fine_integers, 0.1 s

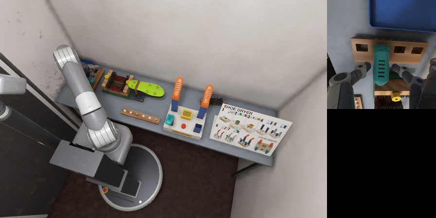R 514 425 96, 5 -16 -99, 100 1 5, 57, tips 0 -41 176, 30 125 157, 0 39 178, -30 124 157. Base. Camera -163 -384 1368, 42 13 -90, 29 -96 -1
51379,42508,9618,21097,21202,-1188,5673,0,-4144,17607,3034,12451,15700,0,3858,17773,-3034,12447,15683,0,0,0

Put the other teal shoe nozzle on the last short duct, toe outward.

51365,42499,9639,21100,21199,-1185,4521,0,-3244,17607,3034,12407,15748,0,3058,17873,-3034,12474,15659,1,-3,-2
